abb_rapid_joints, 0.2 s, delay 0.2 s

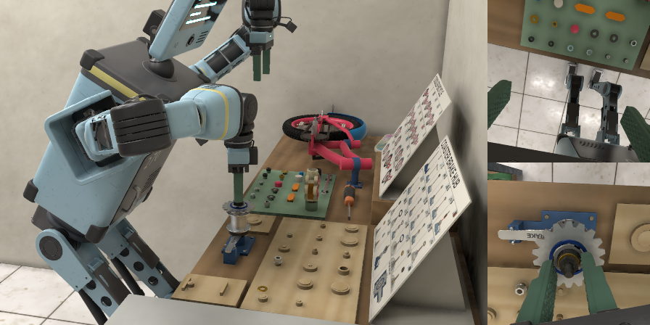R joints 145 50 -104 129 -74 84 60, 391 -196 137, 0 0 -100, -27 96 0, 26. L joints 158 47 -80 113 -49 112 -104, 354 213 354, 0 0 -100, 0 -100 0, 110. Torso joints 363. Base. Camera 715 -1389 627, -24 92 -32, 97 25 -1
T_ROB_R: MoveAbsJ [145.3,49.6,-104.1,128.7,-74.0,84.3,60.4], vmax, fine, tool0;
T_ROB_R: g_MoveTo 25.6;
T_ROB_L: MoveAbsJ [157.6,47.3,-79.7,112.7,-49.3,112.2,-103.7], vmax, fine, tool0;
T_ROB_L: g_MoveTo 110.0;
Set_torso [362.6];
Set_base [0.0,0.0,0.0];

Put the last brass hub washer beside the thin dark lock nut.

T_ROB_R: MoveAbsJ [146.0,49.6,-103.5,128.4,-72.9,84.9,60.5], vmax, fine, tool0;
T_ROB_R: g_MoveTo 26.0;
Set_base [-0.1,-0.1,0.0];
